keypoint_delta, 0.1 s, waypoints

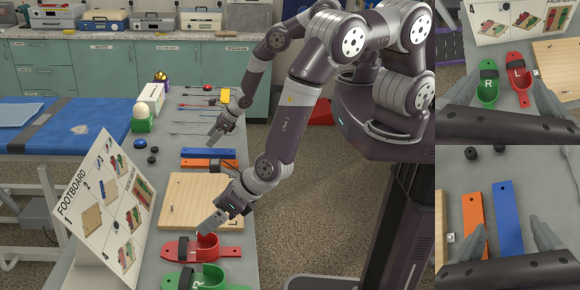R -26 694 1295, -58 81 3, 5 0 100, 77. L -12 567 665, -58 78 22, 36 0 93, 94. Base. Camera 1571, 0 49 87, 100 0 0

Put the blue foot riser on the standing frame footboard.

R483543501500501500500500500 L499499500
